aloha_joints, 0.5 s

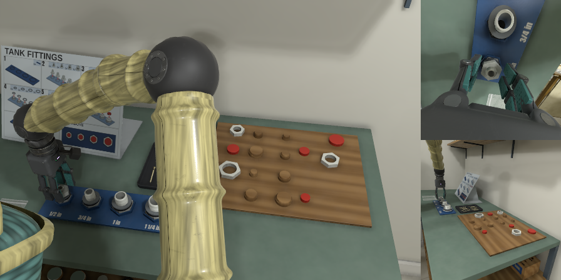R joints 132 -5 55 97 -44 -56 170, 602 251 58, 0 1 -100, -100 9 0, 49. Torso joints 509. Base. Camera -39 -262 869, 73 11 -67, 14 -99 -1
[2.303, -0.096, 0.966, 1.701, -0.761, -0.972, 2.961, 0.43, 0.509, 0.000, 0.000, 0.000]

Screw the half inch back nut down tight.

[2.198, -0.034, 1.077, 1.701, -0.925, -1.081, 2.350, 0.43, 0.508, 0.000, 0.000, 0.000]
